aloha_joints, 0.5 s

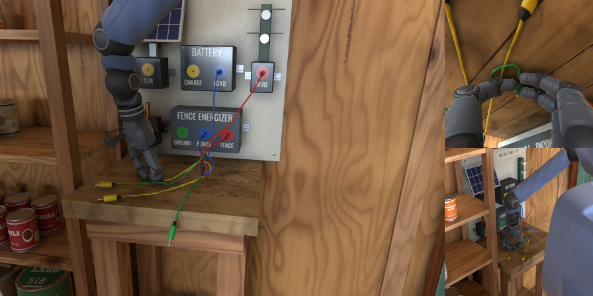R joints 101 5 -124 102 -60 -11 122, 728 77 776, 25 -6 -97, 44 90 6, 4, tips 0 -15 159, 15 10 159, -15 13 161. Torso joints 675. Camera 160 -465 1093, 83 48 -29, 50 -86 2
[1.760, 0.087, -2.168, 1.783, -1.051, -0.183, 2.123, 0.03, 0.000, -0.015, 0.159, 0.015, 0.010, 0.159, -0.015, 0.013, 0.161, 0.675]

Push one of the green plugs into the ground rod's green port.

[1.788, 0.098, -2.157, 1.804, -1.052, -0.165, 2.059, 0.00, 0.000, 0.003, 0.147, 0.015, -0.001, 0.152, -0.015, -0.006, 0.151, 0.675]
